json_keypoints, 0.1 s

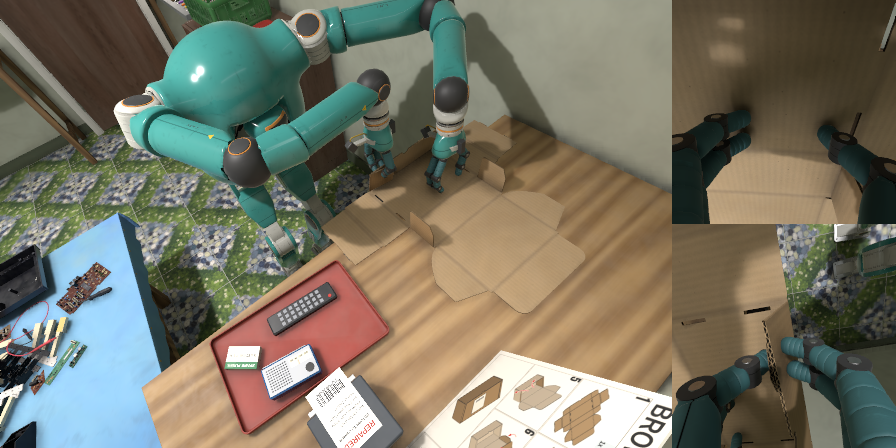R 412 173 883, 5 -1 -100, -99 15 -5, 5, tips 0 -15 142, 12 5 143, -12 9 142. L 528 300 841, 14 -2 -99, 2 100 -2, 60, tips 0 39 146, 12 -37 146, -12 -38 147. Base. Camera 883 -214 1523, -53 25 -81, 60 78 -16
{"right": {"points": [405.2, 173.8, 1002.8, 424.1, 170.7, 883.6, 399.1, 174.4, 882.3], "thumb": [0.0, -15.3, 142.3], "index": [11.5, 4.7, 143.4], "middle": [-11.5, 9.4, 142.0]}, "left": {"points": [511.0, 303.0, 959.4, 528.8, 339.9, 839.7, 527.1, 260.2, 841.5], "thumb": [0.0, 39.2, 145.5], "index": [11.5, -37.2, 146.3], "middle": [-11.5, -38.0, 146.6]}, "base": [0.0, 0.0, 0.000]}

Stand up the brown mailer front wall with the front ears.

{"right": {"points": [403.6, 177.5, 1001.8, 420.3, 176.2, 882.5, 400.3, 177.5, 881.4], "thumb": [0.0, 0.2, 136.3], "index": [11.5, -12.2, 136.9], "middle": [-11.5, 1.0, 140.0]}, "left": {"points": [509.5, 303.2, 952.1, 527.0, 341.7, 832.9, 525.0, 262.1, 833.6], "thumb": [0.0, 38.8, 145.5], "index": [11.5, -37.3, 147.5], "middle": [-11.5, -37.6, 146.5]}, "base": [-0.2, 0.0, 0.000]}
